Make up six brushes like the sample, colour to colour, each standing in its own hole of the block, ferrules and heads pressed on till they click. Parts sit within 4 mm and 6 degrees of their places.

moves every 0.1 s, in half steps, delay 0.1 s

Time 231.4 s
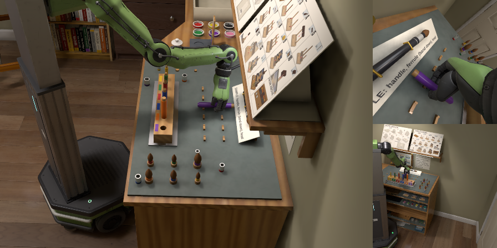C545 R543775568482596520500520402022t515528624i524565625m506565625r490541566e480711564

Rt500504500i500495500m500495500
Rt500499500i500500499m500497500
Rt500506498i499498499m500498498
Rt501514496i499495498m500495497r500500497
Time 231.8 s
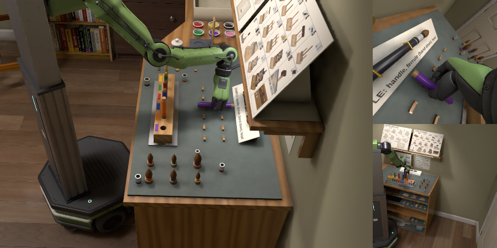C545 R543775568482596520500520402020t515528624i524563625m506562626r490541566e480711564

Rt502519494i499492498m500493496
Rt502517495r500500497
Ri499492498m499492497r500500497
hold
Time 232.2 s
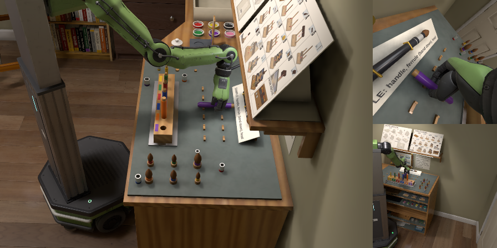C545 R543775568482596520500520402017t515530624i524563625m507562625r490541562e480711564

Rr500500497
R500496500
R500472500498500500500r500501497
R498452500496498500500
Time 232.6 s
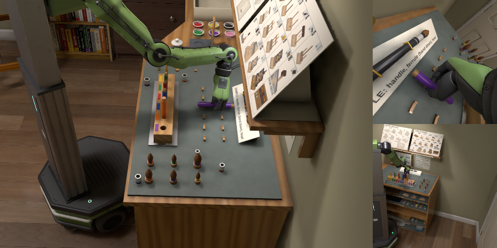C545 R543773568482596520500520402017t515530624i524563625m506562625r490541559e480711564

R483458492496486498500
R465478485496474498500t501516495m500493497r500501498
R462484480496466500500
R466482481496462500500
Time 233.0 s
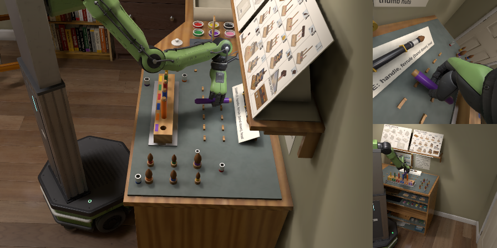C545 R537767565481597514516517403017t515530624i524563625m506562625r490542556e473715556

R470478481496462502500
R469478483494462501500
R471476485494462501500
R471478485494462501500
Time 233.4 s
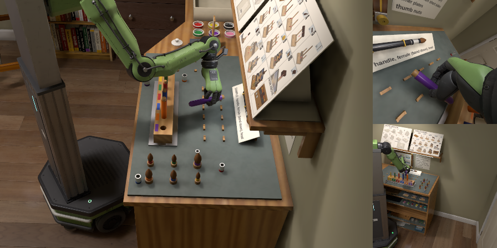C545 R531762561478598504543513411017t515530624i524563625m506562625r490542556e465718546

R475480488494466501500
R481484492496474502500
R490490497498486502500
hold
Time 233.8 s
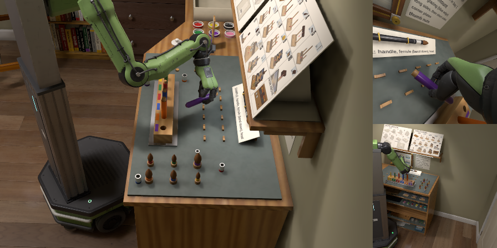C545 R527759559477597496559510420017t515530624i524563625m506562625r490542556e461718540

hold
hold
R500492500e500490502
R500478500e500476500
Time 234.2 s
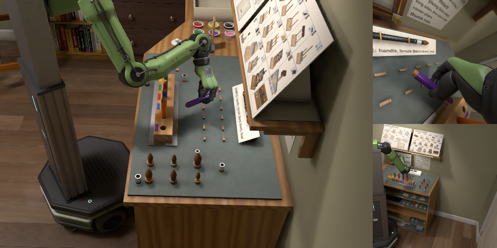C545 R527758559477597496559511420017t515530624i524563625m506562625r490542556e461717540

R500462500e500462500
R498450500e502456500
R500442500e502452498
R500444500e504452498
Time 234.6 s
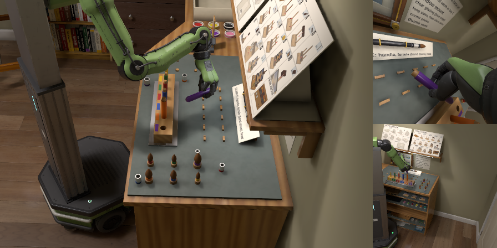C545 R527748559477597496559510420017t515530624i524563625m506562625r490542556e461708540

R500450500e502454500
R500454500e500454500
R500454498e500454500
R500454498e500454500
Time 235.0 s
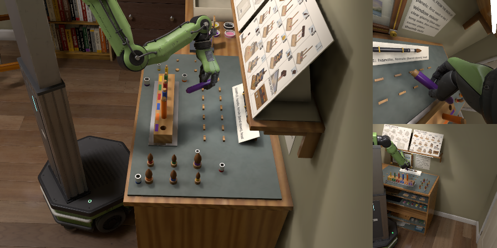C545 R527738559477597496559510420017t515530624i524563625m506562625r490542556e461698540

R498462500e498456500
R498476500e496468502
hold
hold
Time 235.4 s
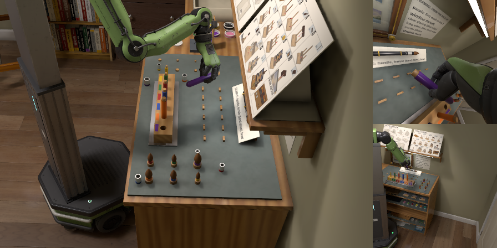C545 R527733559477597496559511420017t515530624i524563625m506562625r490542556e461691540

hold
hold
hold
B500500497
B500500486
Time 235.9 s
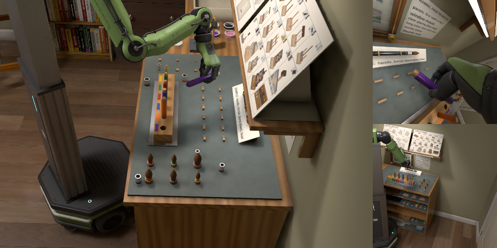C545 R527733559477597496559511420017t515530624i524563625m506562625r490542556e461691540

B500500469
R500500498500500500500 B500500452
R498500496 B500500439
B500500432
